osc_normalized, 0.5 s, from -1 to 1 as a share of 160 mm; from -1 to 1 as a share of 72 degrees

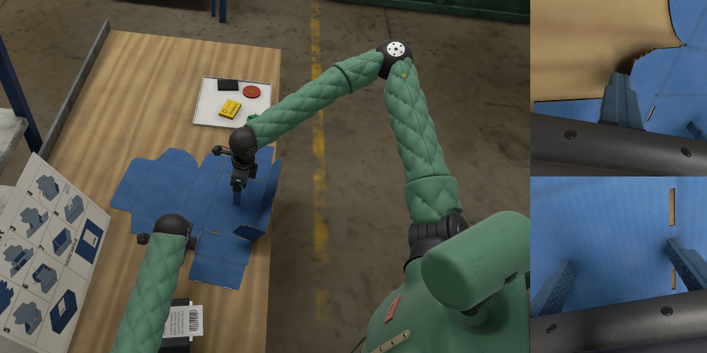R 648 -349 875, 0 0 -100, 14 -99 0, 100. L 720 -82 887, 6 -36 -93, 13 -92 36, 0. Base. Camera 396 520 2019, 13 -63 -76, -95 -31 10

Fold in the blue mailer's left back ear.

[0.000, 0.000, 0.000, 0.000, 0.000, 0.000, -0.82, 0.007, -0.088, 0.093, -0.134, -0.014, 0.000, 1.00, 0.000, 0.000, 0.000]
